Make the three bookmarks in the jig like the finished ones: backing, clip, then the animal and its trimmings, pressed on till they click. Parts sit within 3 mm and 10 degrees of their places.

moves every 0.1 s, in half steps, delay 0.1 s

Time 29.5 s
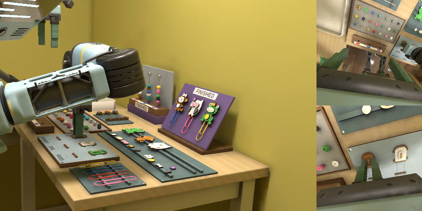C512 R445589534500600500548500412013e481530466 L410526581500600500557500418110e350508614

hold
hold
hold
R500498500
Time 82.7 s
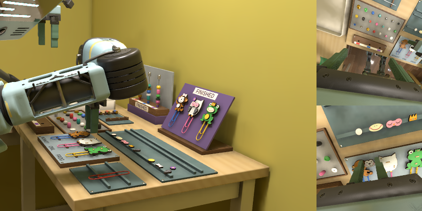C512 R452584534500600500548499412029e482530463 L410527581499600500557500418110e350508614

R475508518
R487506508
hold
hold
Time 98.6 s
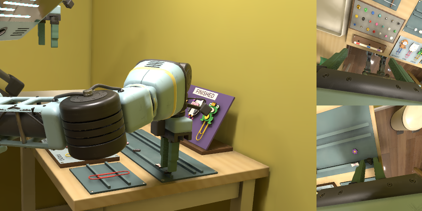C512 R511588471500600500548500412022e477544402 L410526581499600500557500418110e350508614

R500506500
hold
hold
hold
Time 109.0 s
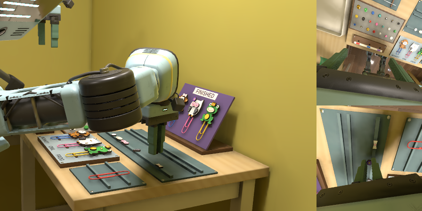C512 R498584494500600500440500420014e482534418 L410526581500600500557500418110e350508614

R439496546500462500500
R439496546500462500500
R437496547500462502500
R439498546500462502500
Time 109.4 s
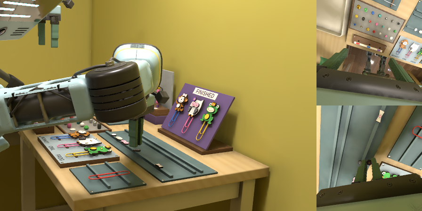C512 R486583503500600500462500407014e484533427 L410526581499600500557500418110e350508614

R439500546500462500500e504488550
R439500546500462500500e500482553
R437500547500462500500
R439502546500462500500
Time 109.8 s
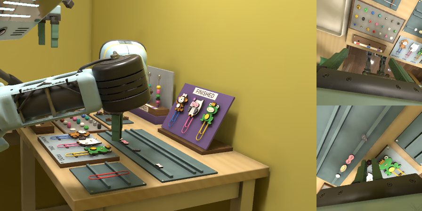C512 R472583513500600500490500400014e485530439 L410527581499600500557500418110e351508614

R444502544500462500500
R451504536500462500500
R462506526500466500500
R477508518500474502500
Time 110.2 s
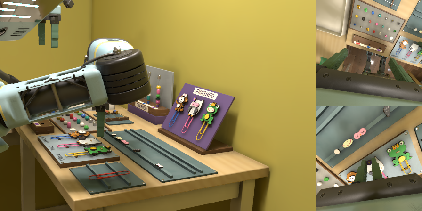C512 R460584523500600499522499402014e484530449 L410526581499600500557500418110e351508614

R487506510500484502500
R496502503500492500500
R500500500
R500500500
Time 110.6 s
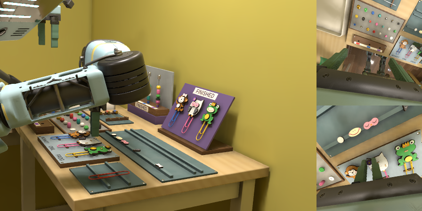C512 R459585524500600500529500404014e484531451 L410526581499600500557500418110e351508614

hold
R500504500500502500500
R500508500500506500500
R500510500500506500500e500496498
R500508500500504500500
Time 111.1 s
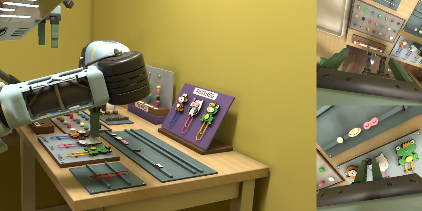C512 R458586524500600500527500404014e484531451 L410526581499600500557500418110e350508614

R500506500
hold
hold
hold
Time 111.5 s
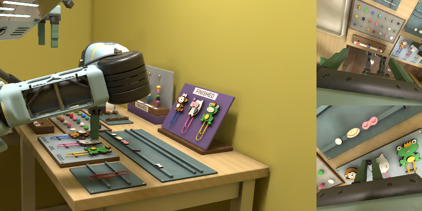C512 R459587524500600500526500403014e484531451 L410527581499600500557500418110e350508614

hold
R500500500500500500510
R500500500500500500504
hold
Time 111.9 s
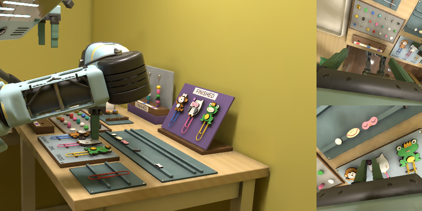C512 R459587524500600500526500403018e484531451 L410526581499600500557500418110e350508614

hold
hold
hold
R500500500500500500492
hold
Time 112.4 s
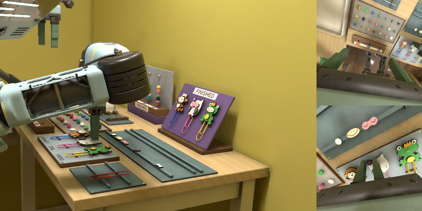C512 R459587524500600500526500403014e484531451 L410526581500600500557500418110e350508614

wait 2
R500498500
R500494500
R500492500500518500500
R500496500500556500500
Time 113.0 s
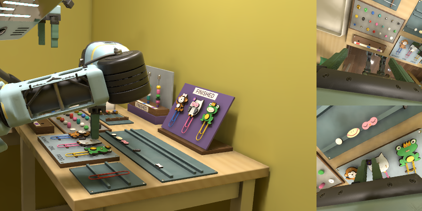C512 R459586524500600500521500402014e484530451 L410526581499600500557500418110e350508614

R500500500500586500500e495484497
R500500500500596500500
R500498500502582500500
R500500500502552500500
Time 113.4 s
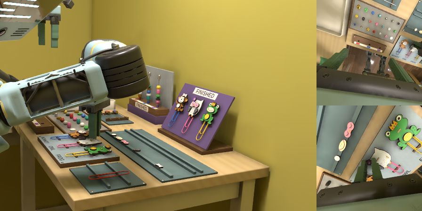C512 R459586524500600500458500409014e483527451 L410526581499600500557500418110e351508614

R500500500500534500500
R500500500500530502500e496490501
R500500500500530502500
R500500498500524500500
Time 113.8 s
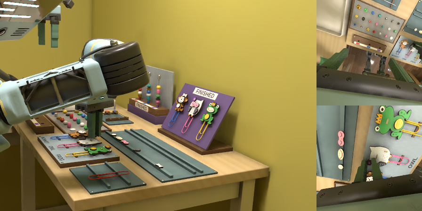C512 R459586524500600500436500424014e483525450 L410526581500600500557500418110e350508614

R500500498500516500500
R500500500
hold
hold
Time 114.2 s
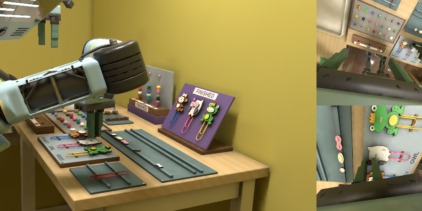C512 R459586524500600500432500427014e483525450 L410526581499600500557500418110e350508614

R500502500500510500500
R500504500500518500500
R500504500500514500500
R500506500
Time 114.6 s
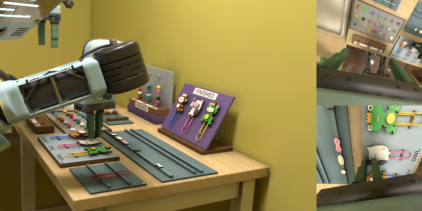C512 R459586524500600500425500433014e483525450 L410526581499600500557500418110e350508614

hold
hold
hold
R500502500500500500510
R500502500500500500504
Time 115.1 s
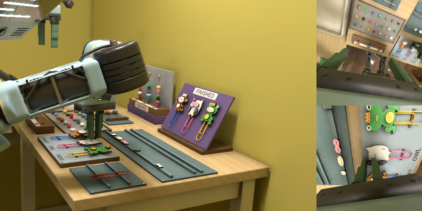C512 R459587524500600500425500433017e483525450 L410526581500600500557500418110e350508614

hold
hold
hold
hold
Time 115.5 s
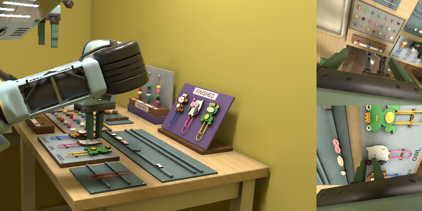C512 R458587523500600500425500433018e483525450 L410526581500600500557500418110e350508614

hold
hold
hold
hold
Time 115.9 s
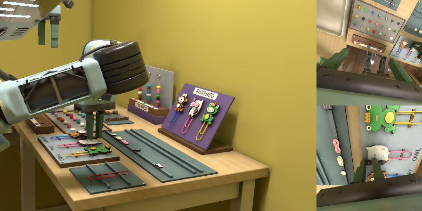C512 R458587524500600500425500433018e483525450 L410526581500600500557500418110e350508614

hold
hold
R500500500500500498492
hold
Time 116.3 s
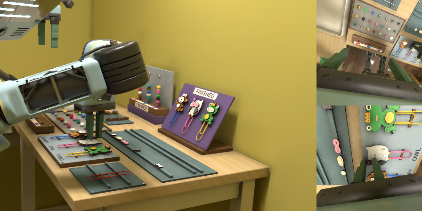C512 R458587524500600500425500433018e483525451 L410526581500600500557500418110e350508614

hold
hold
hold
R500496500500500500496
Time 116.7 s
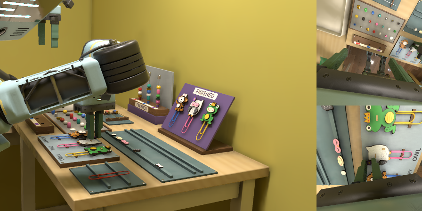C512 R458587524500600500425500433014e483525451 L410526581499600500557500418110e350508614

R500494500500516502500
R500496500500552502500
R500498500500580500500
R500500500500590500500e500500500
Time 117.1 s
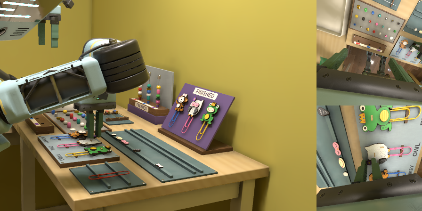C512 R459586523500600500407500462014e482524450 L410526581499600500557500418110e350508614

R500500500500578500500
R500500500500550500500
R500500502500532500500
R500500502500530500500
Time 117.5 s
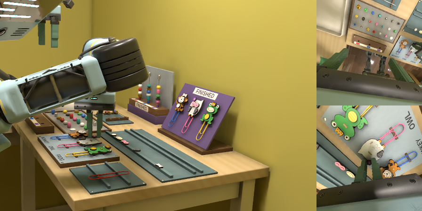C512 R459586524500600500400500502014e482524450 L410526581499600500557500418110e351508614

R500500502500528500500
R500500500500524500500
R500500500500516500500
hold
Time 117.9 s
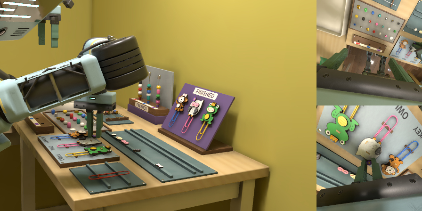C512 R459586524500600500402500522014e482523451 L410526581500600500557500418110e351508614

hold
R500500500500498500500
R500502498502496500500
R500504498
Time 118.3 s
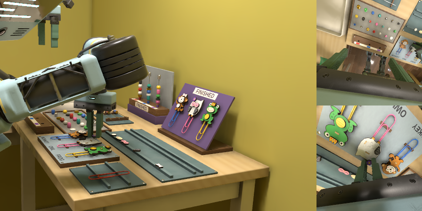C512 R459586524500600500402500521014e482523450 L410526581500600500557500418110e351508614

R500506498
hold
hold
hold
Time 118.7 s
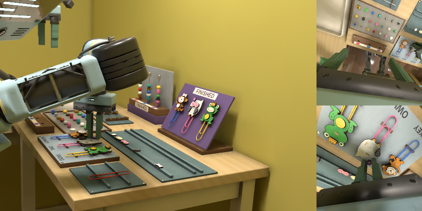C512 R458587523500600500402500521014e482524450 L410526581499600500557500418110e351508614

R500502502500500500510
R500502502500500500504
R500500500
hold
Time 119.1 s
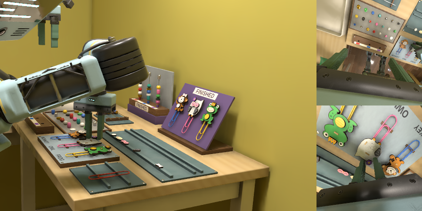C512 R459587524500600500402500521018e482524450 L410526581499600500557500418110e351508614

hold
hold
R500500500500500500492
hold
hold
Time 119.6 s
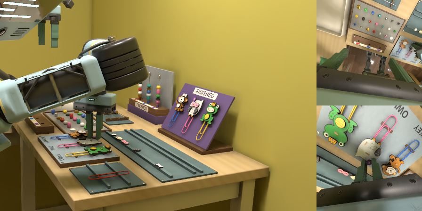C512 R458587524500600500402500521014e482524450 L410526581499600500557500418110e351508614

hold
R500498500500500500496
R500494500500500500505
R500494500500482500500
R500496500500444500500e502508502
R500500500498416500500
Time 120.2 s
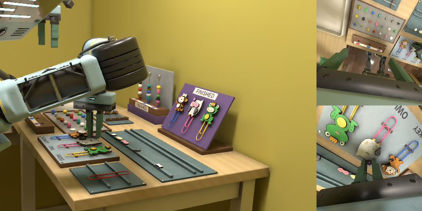C512 R458586524500600500400500502014e482524450 L410526581500600500557500418110e351508614

R500500500500406498500e505514503
R500500500500404498500
R500500500500404500500
R500502500500406500500e504514501
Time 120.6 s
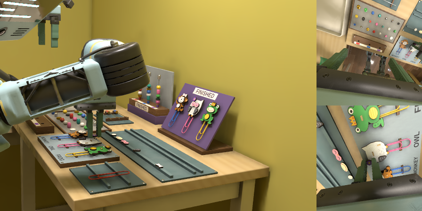C512 R458586524500600500418500443014e484528451 L410526581500600500557500418110e350508614

R502500500500406500500
R500500500500404498500
R500500500500404498500
R500500500500418500500e502510502
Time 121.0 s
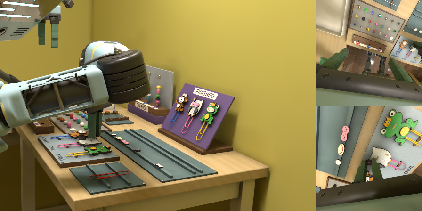C512 R459586524500600500475500403014e485532451 L410526581500600500557500418110e350508614

R500500500500448500500
R500500502500466500500
R498500502500470500500
R498502502500470500500
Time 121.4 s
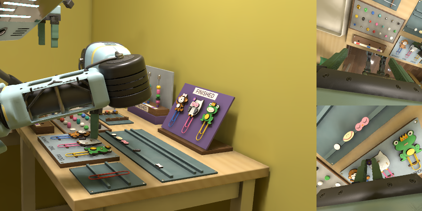C512 R459586524500600500514500401014e485533451 L410526581500600500557500418110e350508614

R500502500500476500500
R500500500500484500500
hold
hold
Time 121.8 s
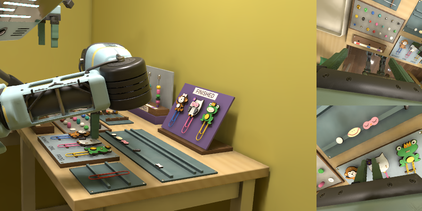C512 R458586524500600500529500404014e485534451 L410526581500600500557500418110e351508614

R500500500500492500500
R500500500500484500500
R500500500500482500500
R502500500498484500500
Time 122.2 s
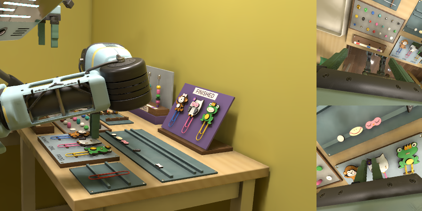C512 R458586524500600500538500408014e485534451 L410526581499600500557500418110e351508614

R502500500498490500500
hold
hold
R498502500
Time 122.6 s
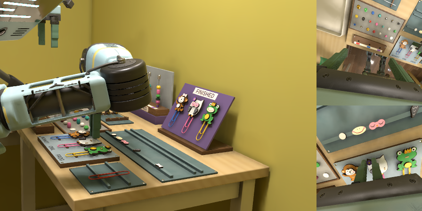C512 R459586524500600500542500409014e485535452 L410526581499600500557500418110e351508614

R498504500502502498500
R500506500
R502506500500502500500
hold
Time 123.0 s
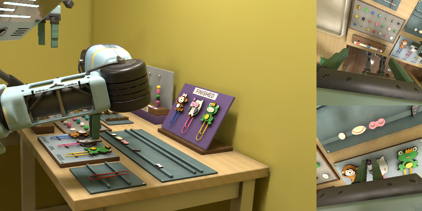C512 R459587524500600500541500409014e486535452 L410526581500600500557500418110e351508614

hold
hold
R500500500500500500510
R500500500500500500504
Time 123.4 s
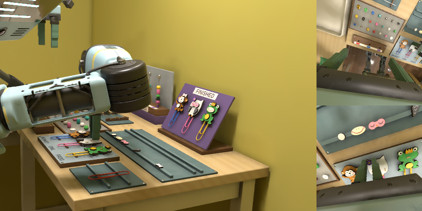C512 R459587524500600500541500409019e486535452 L410526581499600500557500418110e351508614

hold
hold
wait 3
R500500500500498500500
R500500500500492500500
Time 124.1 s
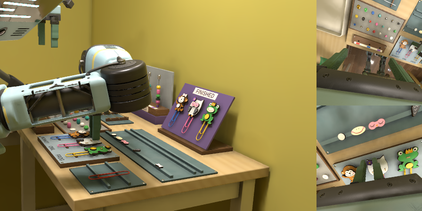C512 R459587524500600500541500409018e486535452 L410526581499600500557500418110e351508614

R500500498500488500500e499494496
R500500498500490500500
hold
hold
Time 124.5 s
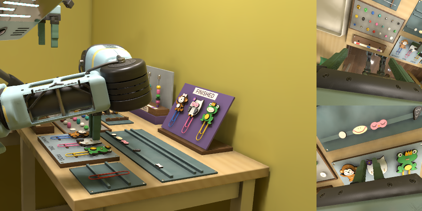C512 R458587524500600500547500412018e485534451 L410526581500600500557500418110e350508614

hold
R500500500500500500492
hold
hold
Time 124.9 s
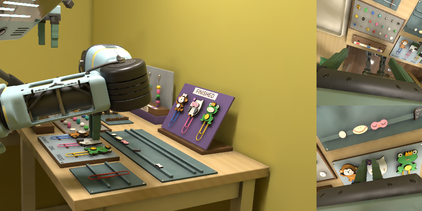C512 R459587524500600500547500412014e485534451 L410526581500600500557500418110e350508614

hold
R500500500500500500496
R500500500500500500505
hold
hold
R500500500500500500510
R500500500500500500509
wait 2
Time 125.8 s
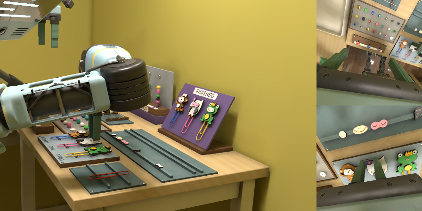C512 R459587524500600500547500412023e485534451 L410526581500600500557500418110e350508614

R500496500
R500488500
R502484500500506500500
R504486501500516500500
R510492500500524500500
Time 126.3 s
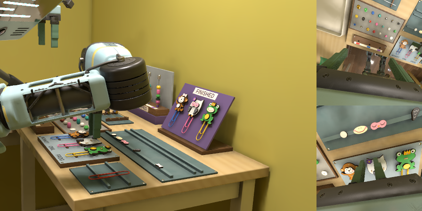C512 R459585524500600500544500410023e485533451 L410526581500600500557500418110e350508614

R516494499500532500500
R520496499500536500500
R520496501500538500500
R520498501500536500500
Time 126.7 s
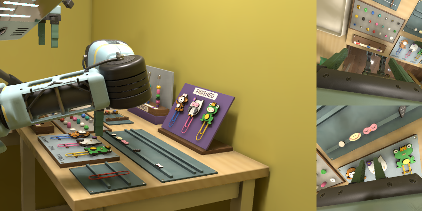C512 R462584524500600500521500402023e485533450 L410526581499600500557500418110e350508614

R520498501500536500500
R520500499500538500500e498490490
R518500499500538500500
R518498501500536500500
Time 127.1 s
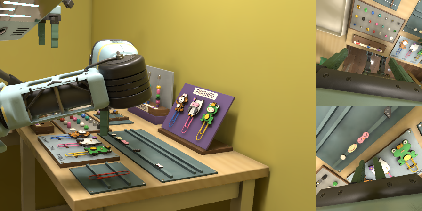C512 R467583524500600500493500400023e485531449 L410526581499600500557500418110e350508614

R520500501500536500500
R520502499500536500500
R520502501500536500500
R520502501500536500500
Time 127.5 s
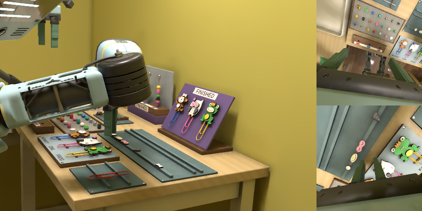C512 R472583524500600500463500407023e485531448 L410526581500600500557500418110e350508614

R518502501500538500500
R520504499502538500500
R520504499502536500500e499494492
R520506499500536500500
